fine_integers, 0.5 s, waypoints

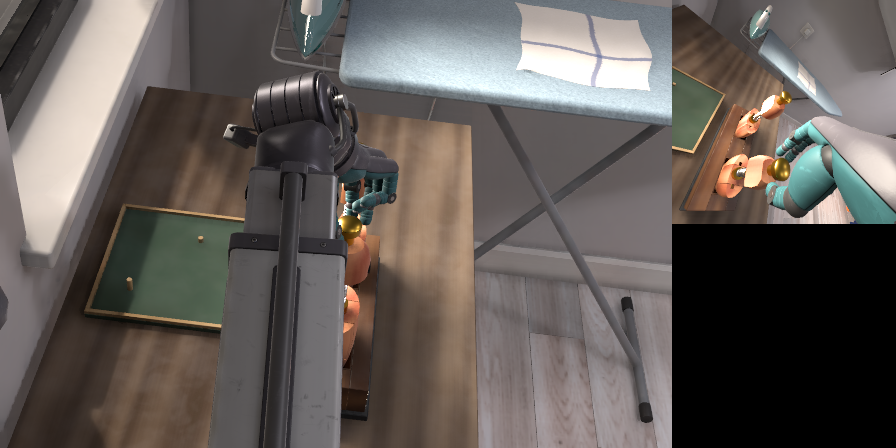R 651 25 274, -15 -16 -98, 94 -34 -9, 37, tips 15 21 122, 24 73 123, 6 74 123, -9 30 76, -18 31 67. Base. Camera -167 -30 1053, 72 6 -69, 17 -98 9
65134,2495,27420,25128,17778,-3385,3724,1508,2102,12195,2392,7292,12306,608,7359,12281,-855,3048,7554,-1792,3123,6690,0,0,0

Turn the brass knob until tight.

65024,2468,27508,11939,27345,-2536,3718,1512,2114,12197,2392,7298,12305,607,7293,12275,-902,3073,7671,-1798,3269,7030,0,5,1
